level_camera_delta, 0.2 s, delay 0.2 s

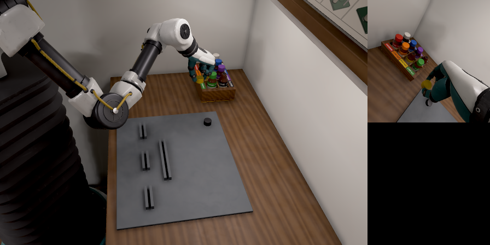R 75 592 895, -1 100 1, 90 0 44, 12, tips 15 28 124, 16 65 125, 7 45 63, -10 42 57, -22 42 51. Base. Camera 735, 2 67 74, 100 -3 0

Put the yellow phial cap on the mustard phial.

R539502596501481500488t501513497i502488497m500500500r499501499l500500500
